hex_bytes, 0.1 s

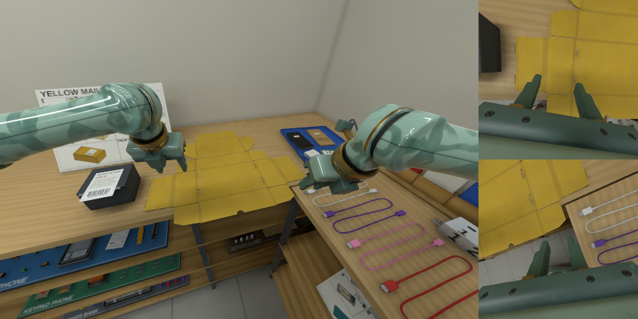R 179 293 280, -16 89 43, 98 11 14, 29. L -189 290 343, -3 94 35, 99 -1 10, 56. Base. Head 0 37. Camera 411, 0 61 80, 100 0 0

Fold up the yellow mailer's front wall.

7C970B86F8987F57ADFF38738DD8738207B67A87DB800800800800800
